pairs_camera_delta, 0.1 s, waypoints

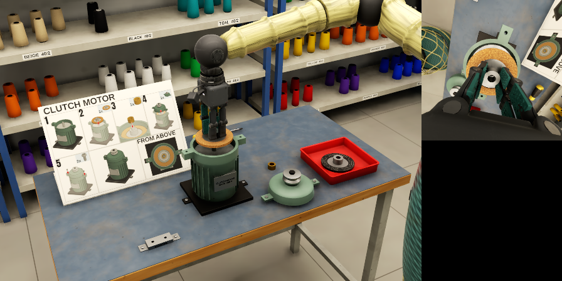R 9 -32 1328, 3 86 51, -47 -44 77, 28. Base. Camera 882, -3 -86 -52

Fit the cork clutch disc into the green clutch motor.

position x=+0 y=+2 z=+2 rotation rx=+0.5 ry=+0.2 rz=-0.2 grip=-28 | base forward=+0 left=+0 turn_left=+0.0
